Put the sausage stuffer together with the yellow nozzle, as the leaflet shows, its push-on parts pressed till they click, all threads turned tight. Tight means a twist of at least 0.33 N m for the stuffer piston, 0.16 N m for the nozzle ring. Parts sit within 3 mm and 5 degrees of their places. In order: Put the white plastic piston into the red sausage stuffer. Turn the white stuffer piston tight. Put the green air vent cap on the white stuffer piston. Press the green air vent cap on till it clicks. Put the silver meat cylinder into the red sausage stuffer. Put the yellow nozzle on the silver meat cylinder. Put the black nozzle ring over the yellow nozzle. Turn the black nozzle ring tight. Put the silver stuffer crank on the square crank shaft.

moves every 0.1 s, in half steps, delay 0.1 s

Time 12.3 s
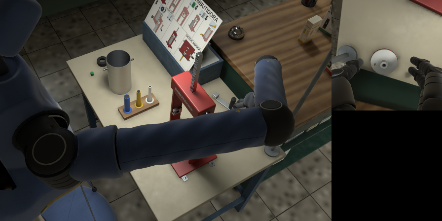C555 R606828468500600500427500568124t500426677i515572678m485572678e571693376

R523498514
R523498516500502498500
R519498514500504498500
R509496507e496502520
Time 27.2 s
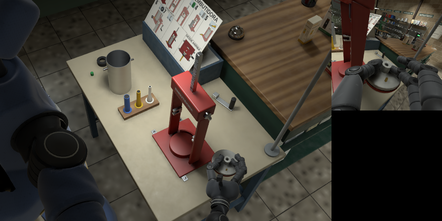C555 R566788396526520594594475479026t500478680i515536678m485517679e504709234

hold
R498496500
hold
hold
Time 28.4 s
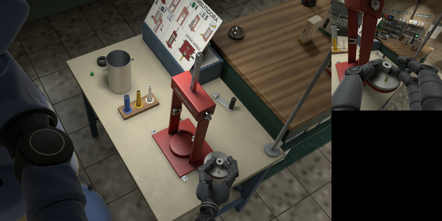C555 R555786392530520593593474476026t500478680i515536678m485517679e487708232

B478542471
R498498502 B476547467
B474551464
B472555462
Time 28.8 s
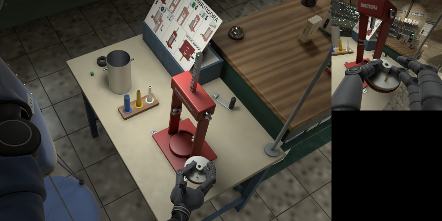C555 R536786387539520590591474467026t500478680i515536678m485517679e454708234

B471558461
B469561458
B468562457
B468562457
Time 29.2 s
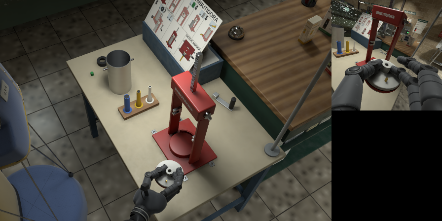C555 R508786382550520585586474456026t500478680i515536678m485517679e409708241

B469562458
B469562458
B469560458
B471558460
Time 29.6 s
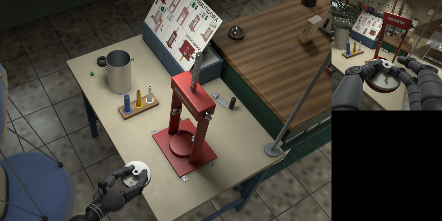C555 R478786381560520577579474445026t500478680i515536678m485517679e362708254

B472556462
B473552464
B476548467
B478543470
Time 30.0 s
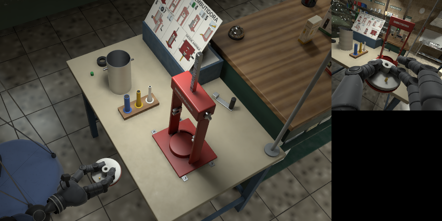C555 R452786384569519570572474436026t500478680i515536678m485517679e321708271

B480538474
B483533477
B486526482
B489520486
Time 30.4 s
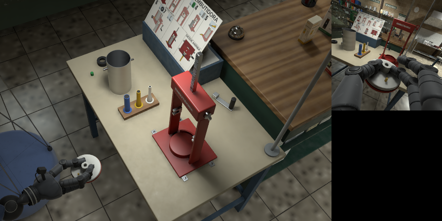C555 R435786387574519564567474430026t500478680i515536678m485517679e294708287

B493514490
B496507495
hold
hold
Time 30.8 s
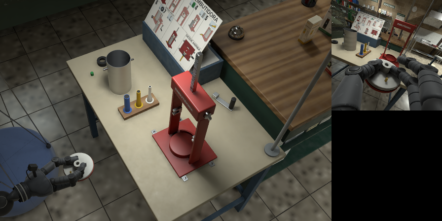C555 R430786389576519562565474429026t500478680i515536678m485517679e284708293

hold
hold
R496494504
hold
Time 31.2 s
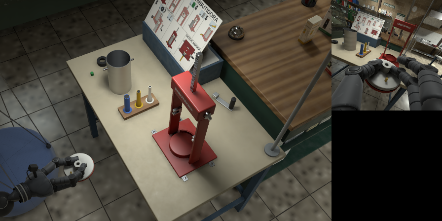C555 R430786388576520562565474429026t500478680i515536678m485517679e283708293

hold
hold
R515490509500502500500
R534480517500504500500
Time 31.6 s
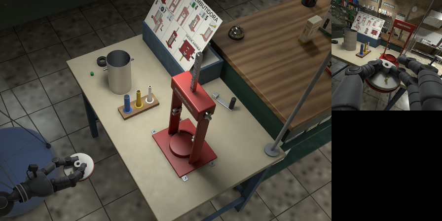C555 R431786388576520562565474429026t500478680i515536678m485517679e284708293

R561474529500506500500
R584468539500508500500
R597470550500512500500
R599476557500514500500
